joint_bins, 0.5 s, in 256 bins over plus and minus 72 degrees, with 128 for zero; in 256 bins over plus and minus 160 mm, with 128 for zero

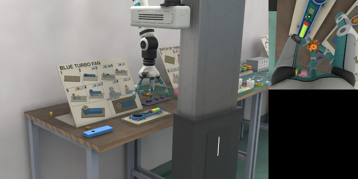R joints 1 66 135 1 -20 16, 296 -3 102, 0 -1 -100, 95 -30 0, 35, tips 0 -23 146, 89 -29 145, 16 22 146, -16 22 146, -89 -29 145. Torso joints 969. Base. Camera -951 1024 518, 78 -58 -24, -60 -80 1

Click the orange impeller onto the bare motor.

80 135 130 128 119 176 33 128 128 128 128 128 128 128 128 128 128 128 128 128 128 128 128 128 128 128
